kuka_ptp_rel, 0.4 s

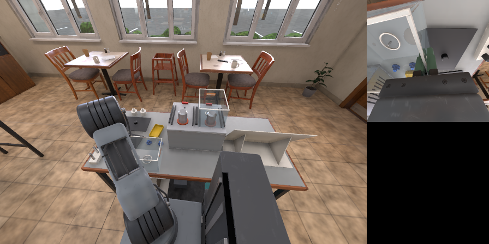R joints 50 36 105 4 37 33, 361 -349 862, 5 0 -100, 100 8 5, 3. Torso joints 495. Base. Head -83 43. Camera -50 84 1529, 9 -73 -68, -99 -12 0

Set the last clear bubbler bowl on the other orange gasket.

PTP_REL {A1 0.07, A2 -3.10, A3 0.07, A4 -0.22, A5 3.01, A6 0.22}
GRIP(0.0)
